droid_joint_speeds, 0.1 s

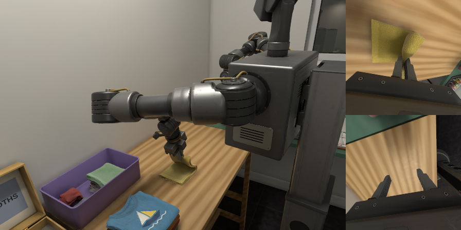R joints 112 53 -124 137 -69 -4 75, 380 -338 181, 4 0 -100, -100 -7 -4, 70. L joints 85 26 -110 123 -52 -18 3, 396 76 93, 3 -36 -93, 6 -93 36, 8. Torso joints 764. Base. Camera -161 784 662, 59 -71 -37, -78 -63 -4

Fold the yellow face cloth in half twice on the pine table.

[0.00, 0.02, 0.00, -0.01, 0.00, 0.00, -0.03, 0.36, -0.23, 0.32, -0.03, -0.05, 0.25, -0.05, -0.50, 0.93, 0.000, 0.000, 0.000, 0.00]
